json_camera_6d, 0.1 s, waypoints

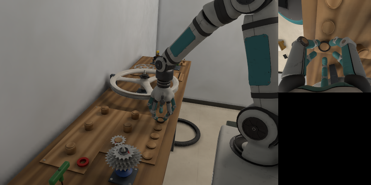R 103 104 965, -3 90 43, -48 -39 78, 52, tips 0 -34 146, 32 -10 146, 20 28 146, -20 28 146, -32 -10 146. Camera 553, 2 -90 -44
{"arm": {"position": [0.103, 0.104, 0.965], "rotation": [-0.875, 0.188, -0.446, -0.483, -0.392, 0.783], "gripper": 0.052, "thumb": [0.000, -0.034, 0.146], "index": [0.032, -0.010, 0.146], "middle": [0.020, 0.028, 0.146], "ring": [-0.020, 0.028, 0.146], "little": [-0.032, -0.010, 0.146]}}

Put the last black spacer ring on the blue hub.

{"arm": {"position": [0.103, 0.107, 0.967], "rotation": [-0.876, 0.189, -0.445, -0.482, -0.396, 0.782], "gripper": 0.052, "thumb": [0.000, -0.035, 0.146], "index": [0.032, -0.010, 0.146], "middle": [0.020, 0.028, 0.146], "ring": [-0.020, 0.028, 0.146], "little": [-0.034, -0.011, 0.146]}}
